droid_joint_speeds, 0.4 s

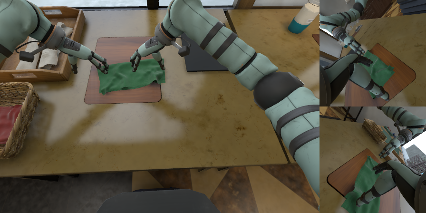R joints 77 27 -41 74 110 -92 -12, 580 10 80, 0 0 -100, 1 100 0, 81, tips 13 -10 103, 18 89 104, 3 84 106. L joints 67 57 -40 83 132 -94 -30, 571 203 83, 0 0 -100, 1 100 0, 81, tips 12 11 103, 18 -89 104, 3 -89 105. Torso joints 144. Base. Head -3 46. Camera 206 -3 484, 48 -4 -88, -5 -100 1

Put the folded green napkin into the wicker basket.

[0.00, -0.01, 0.00, 0.00, -0.01, 0.01, 0.00, 0.13, 0.000, 0.029, 0.001, 0.000, -0.020, 0.002, 0.000, -0.021, -0.001, 0.04, -0.05, -0.02, -0.07, -0.02, -0.01, -0.01, 0.05, 0.000, -0.016, 0.002, 0.000, 0.020, 0.002, 0.000, 0.021, 0.000, 0.000, 0.000, 0.000, 0.000, 0.00, 0.00]
